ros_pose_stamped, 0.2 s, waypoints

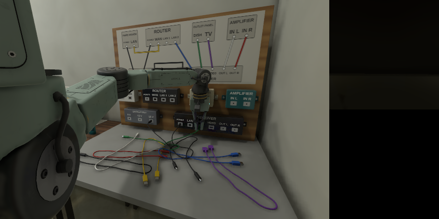R 864 -126 862, 16 0 -99, 0 -100 0, 11. Base. Camera 154 -213 1130, 90 35 -25, 35 -94 -2
pose: {position: {x: 0.8639, y: -0.1259, z: 0.8623}, orientation: {x: -0.997, y: -0.001, z: -0.081, w: 0.002}}
gripper: {position: 0.0109}
base: {forward: 0.0000, left: 0.0000, turn_left: 0.000}

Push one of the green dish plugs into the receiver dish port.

pose: {position: {x: 0.8690, y: -0.1259, z: 0.8634}, orientation: {x: -0.996, y: -0.001, z: -0.090, w: 0.000}}
gripper: {position: 0.0015}
base: {forward: 0.0002, left: 0.0000, turn_left: 0.000}
